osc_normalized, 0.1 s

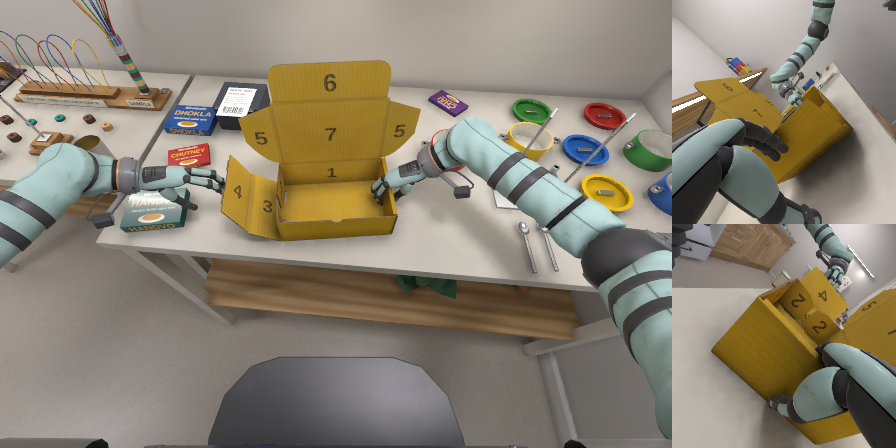R 514 -117 18, 0 14 -99, -2 99 14, 5, tips 12 38 103, 18 55 105, 4 56 105. L 474 260 82, 11 -46 -88, -22 85 -47, 64, tips 12 -1 104, 18 -77 105, 3 -78 106. Base. Head 0 52. Camera 121 0 550, 53 0 -85, 0 -100 0

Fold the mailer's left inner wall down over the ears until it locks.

[0.000, 0.000, 0.000, 0.000, 0.000, 0.000, 1.00, 0.000, 0.000, 0.000, 0.000, 0.000, 0.000, 0.000, 0.000, 0.000, 0.005, -0.063, 0.006, 0.004, 0.001, -0.001, -0.59, 0.000, 0.000, 0.000, 0.000, 0.000, 0.000, 0.000, 0.000, 0.000, 0.000, 0.000, 0.000, 0.000, 0.000]
